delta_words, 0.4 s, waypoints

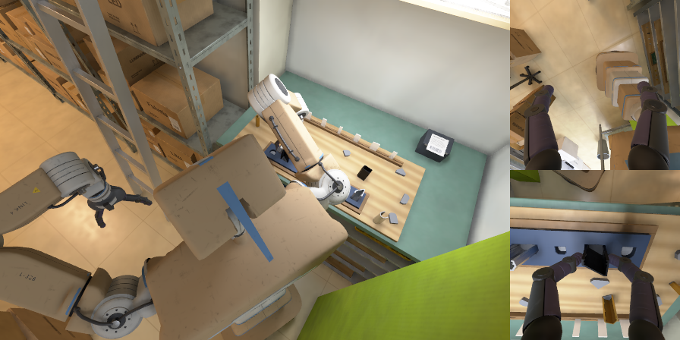R 139 892 638, 1 100 3, -82 -1 57, 35, tips 0 -26 146, 0 26 146. L -415 725 286, 0 100 0, 86 0 51, 126, tips 0 75 146, 0 -74 147. Base. Camera 979, 0 85 53, 100 0 0

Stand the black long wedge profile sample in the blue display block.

R up 3 tipaway 0 open 17t500492500i500509500 L right 0 tipaway 0 B500500500
